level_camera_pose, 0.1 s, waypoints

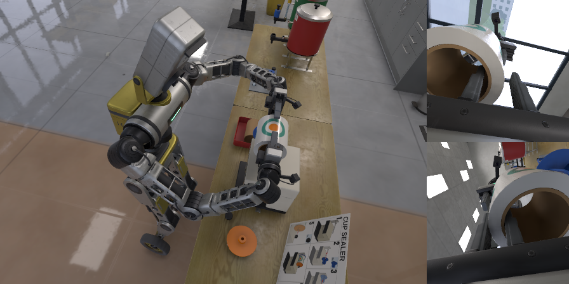R 240 643 558, 24 -1 97, 0 100 1, 20. L 257 639 635, -22 0 -97, 0 -100 0, 40. Base. Camera 1134, 4 77 64, 100 -5 0
R560661389524499597500600501020 L564660409478500403500400500040 B500500500

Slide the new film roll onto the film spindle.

R560660389524498597501600502010
